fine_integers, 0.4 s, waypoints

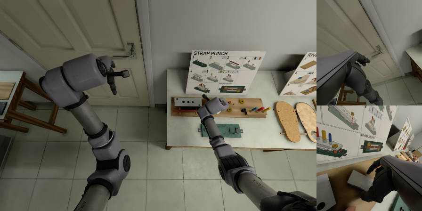R 451 -456 29, 0 1 -100, 30 -95 -1, 34, tips 15 13 124, 23 80 125, 5 44 74, -11 40 66, -27 38 59. L 545 86 439, 0 1 -100, -100 1 0, 96, tips 15 12 123, 26 -105 124, 5 -106 125, -16 -106 122, -40 -102 103. Base. Camera 214 -13 918, 35 -9 -93, -24 -97 0
45071,-45567,2909,-30944,-4692,24,3392,1490,1286,12444,2349,7999,12520,500,4358,7404,-1130,4007,6610,-2703,3754,5928,54491,8556,43858,-22093,22226,79,9600,1503,1196,12309,2592,-10541,12444,500,-10617,12530,-1611,-10632,12169,-3972,-10201,10319,0,0,0

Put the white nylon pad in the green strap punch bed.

45050,-45657,2440,-30944,-4692,25,3378,1494,1423,12444,2313,7973,12521,500,4359,7380,-1136,4015,6649,-2707,3753,6003,54495,8566,43853,-22089,22223,83,9600,1500,1196,12309,2592,-10541,12444,500,-10617,12530,-1611,-10632,12169,-3972,-10201,10319,-11,-24,-1
